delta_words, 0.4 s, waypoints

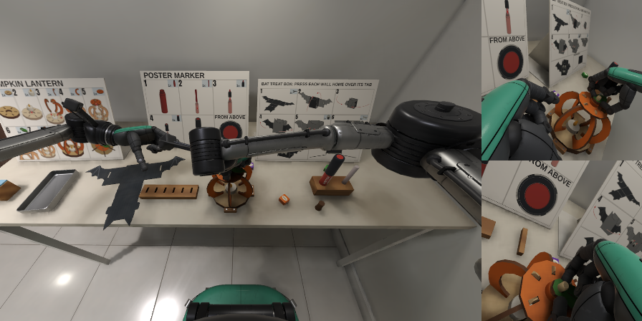R -25 363 295, 3 100 7, 34 -7 94, 7, tips 18 32 105, 18 64 109, 6 44 67, -10 40 60, -21 38 54. L -218 322 318, 70 41 -58, -64 2 -77, 70, tips 15 11 123, 16 -104 124, 6 -44 76, -10 -40 66, -22 -39 60. Base. Head 0 40. Camera 486, 0 74 68, 100 0 0

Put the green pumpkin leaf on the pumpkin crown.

R down 2 tipaway 0 close 1t500501500i500500500m500500500r500500500l501500500 L right 0 close 17t500486501i498510501m500500498r500500500l500501499 B500500500 E501500
